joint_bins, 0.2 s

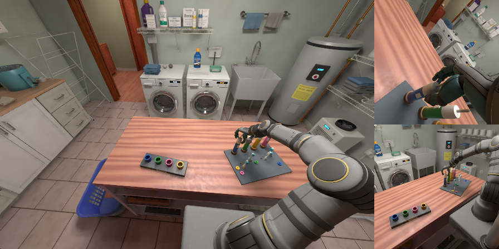R joints 65 35 53 102 -1 28 -48, 529 -104 149, 0 0 -100, 91 41 0, 36, tips 13 15 104, 20 63 105, 5 64 105. Torso joints 586. Base. Camera 22 166 723, 73 6 -68, 9 -100 0

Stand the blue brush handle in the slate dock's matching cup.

128 128 128 128 128 127 128 88 128 131 128 128 125 128 128 125 128 128 128 128 128
